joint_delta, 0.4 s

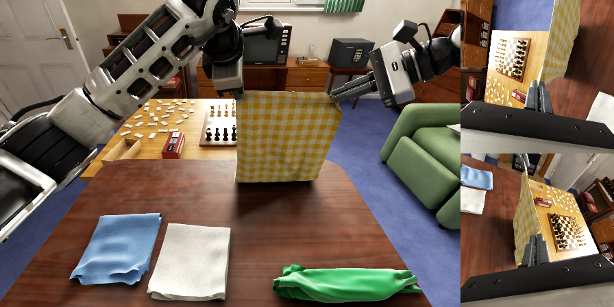R joints 84 56 -66 75 119 -67 -89, 585 -246 1106, 40 71 -58, 82 0 57, 2. L joints 81 6 -51 79 -133 96 142, 582 -17 1114, 56 -21 -80, -82 -1 -57, 2. Torso joints 402. Base. Head 0 37. Camera 127 0 1289, 80 0 -61, 0 -100 0

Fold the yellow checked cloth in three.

R439582505625509543526501 L443527492614503540564502 B500500500 E500500
